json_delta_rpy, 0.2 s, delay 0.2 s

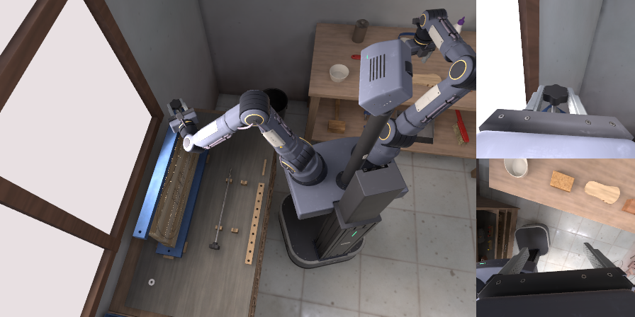R 355 -371 400, 0 0 -100, 0 -100 0, 110. L 366 635 444, 96 25 -7, 25 -97 0, 44. Base. Camera -492 437 1517, 46 0 -89, -19 -98 -9

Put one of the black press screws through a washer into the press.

{"left": {"position": {"x": -0.2, "y": 0.0, "z": -0.9}, "rotation": {"roll": -0.2, "pitch": -0.3, "yaw": 0.1}, "grip": 0.31}}
